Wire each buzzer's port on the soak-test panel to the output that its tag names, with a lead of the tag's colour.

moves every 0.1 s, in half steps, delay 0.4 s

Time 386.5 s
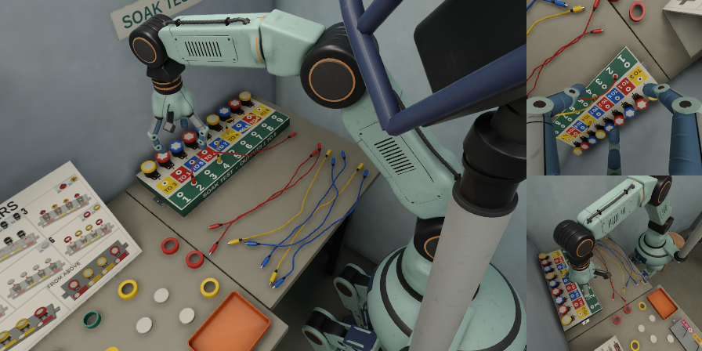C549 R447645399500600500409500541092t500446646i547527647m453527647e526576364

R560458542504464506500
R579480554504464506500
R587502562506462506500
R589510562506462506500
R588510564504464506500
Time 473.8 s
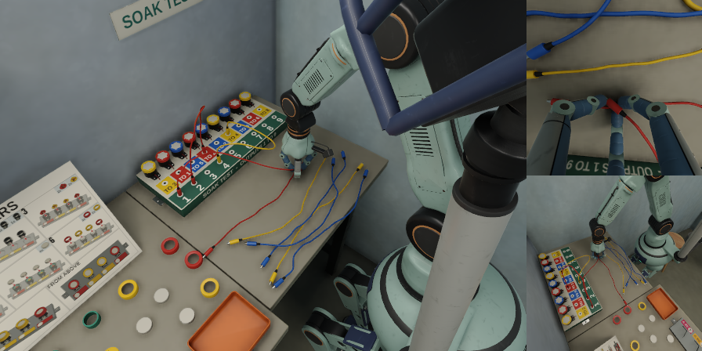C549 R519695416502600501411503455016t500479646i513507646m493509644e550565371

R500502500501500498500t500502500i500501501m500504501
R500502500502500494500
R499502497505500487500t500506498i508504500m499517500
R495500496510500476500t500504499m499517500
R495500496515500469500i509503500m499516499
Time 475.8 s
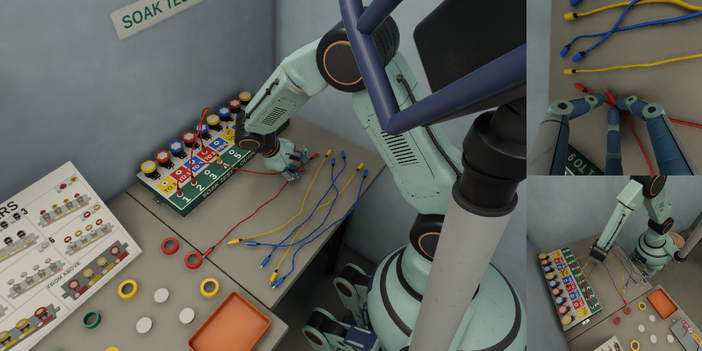C549 R519694416549583525426555462016t500475647i510506647m490505647e534573370

R496502499517500468500
R497502497515500467500
R494502498515500469500
R496500499510500482500
hold
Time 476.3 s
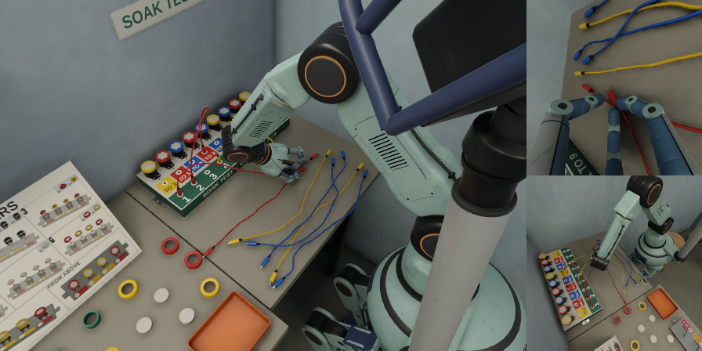C549 R518694416564570532437572469016t500475647i510506647m490505647e527579371

hold
hold
hold
hold
Rt500510500
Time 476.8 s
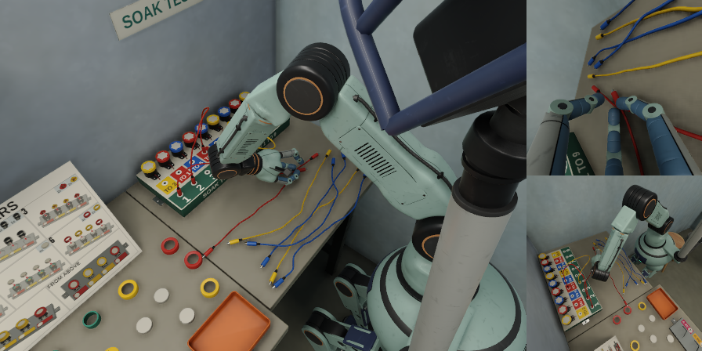C549 R518693415575555537451584476016t500475647i510506647m490505647e518588371

Rt500511500
Rt500510500
hold
hold
hold
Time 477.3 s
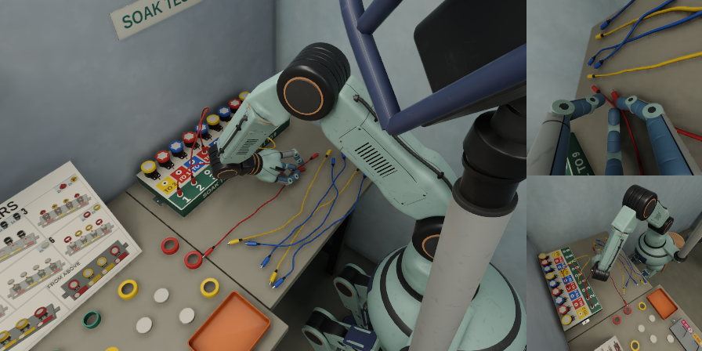C549 R518693415575555537451584476013t500479647i510506647m490505647e518588371

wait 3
Rt500505500i496497500m505497500
hold
Rt500505500i496497500m506497499
Rt500505500i495498500m504498499
R500496500t500501499i497499499
R500492500t500504498i494497497m507496497
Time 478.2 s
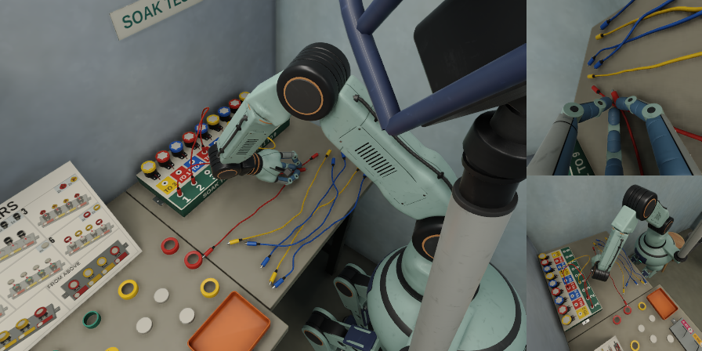C549 R518693415575555537451584476005t500489647i509505647m491505647e518588371

R500486500t500505497i493496496m508496496
R500480500t500505498
R500474500
R500472500
R500474500
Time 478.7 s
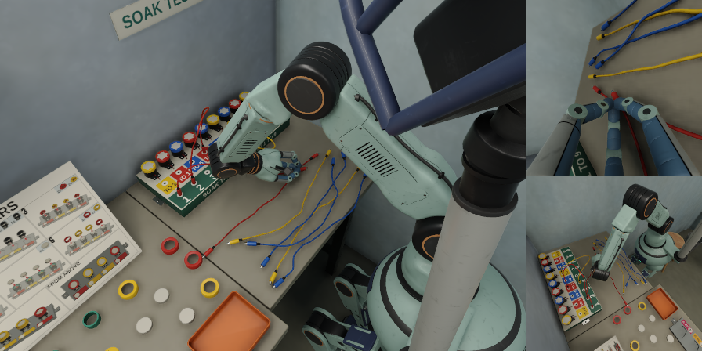C549 R518692415575555537451584476000t500491647i507503647m494503648e518588371

R500478500
R500484500
R500490500
hold
Ri494497497m506496496
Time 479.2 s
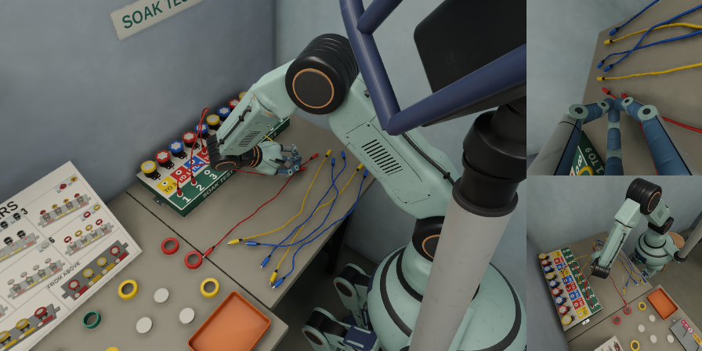C549 R518685415575555537451584476000t500492647i507503647m494503648e521583369

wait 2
Rt500493499i506504500m494504500
hold
Rt500493499
Rt500490501i506504500m494504500
Rt500490501i506503500m494503500
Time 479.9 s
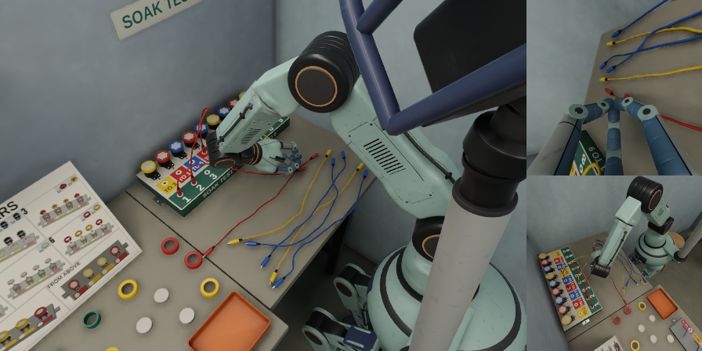C549 R518684415575555537451584476000t500492647i507503647m494503647e522582369

Ri506503499m494503499
Ri506503499m494503499
Ri506504500m494504500
Ri506504500m494504500
hold
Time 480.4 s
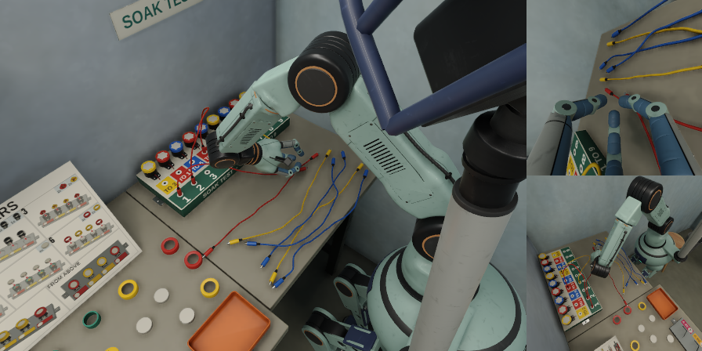C549 R518684415575555537451584476021t500478647i515508647m485508647e522582369

hold
hold
R500498500496500507500
R501498503490500516500
R501498503487500525500
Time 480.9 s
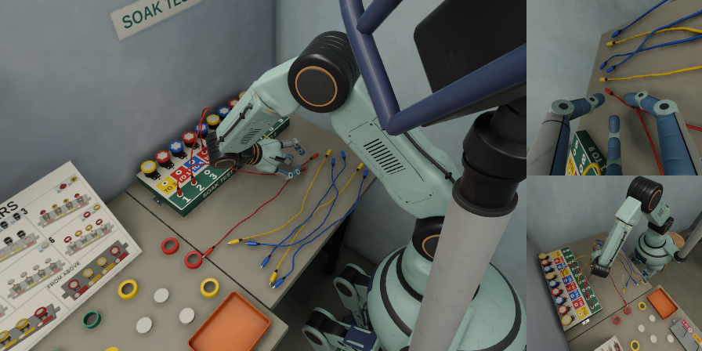C549 R518684415575555537451584476035t500476647i523513646m478513647e522582369

R501498504486500529500
R501496504485500531500
R501498504485500533500
R500498506483500532500
R499498508483500530500
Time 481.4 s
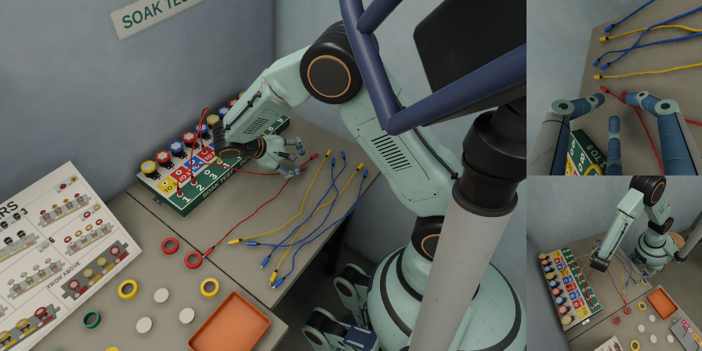C549 R518684416567567533440574470036t500476647i523513646m477513647e527578368

R497498508485500531500
R498498506485500533500
R500498506485500533500
R502500507483500530500
R499500508483498532500
